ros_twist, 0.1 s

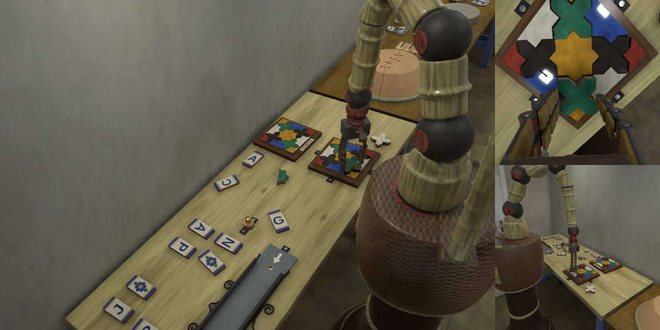R 247 -343 912, -1 0 -100, -91 -42 0, 58. Base. Camera 208 858 1963, 26 -70 -67, -96 -28 -8

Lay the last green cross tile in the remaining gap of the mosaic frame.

twist: {linear: {x: 0.005, y: -0.004, z: -0.005}, angular: {x: 0.00, y: 0.00, z: 0.00}}
gripper: {position: 0.052}
cmd_vel: {linear: {x: 0.000, y: 0.000}, angular: {z: 0.00}}
